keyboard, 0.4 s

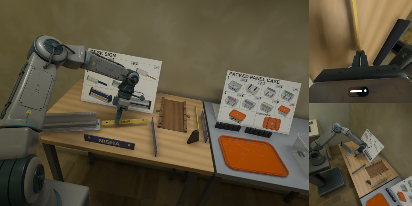R -104 605 682, -20 90 -38, 22 -34 -91, 3. Camera 1496, 8 57 82, 99 -14 0

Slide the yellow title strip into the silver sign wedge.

> a14 f6 s5 k1 e1 x3
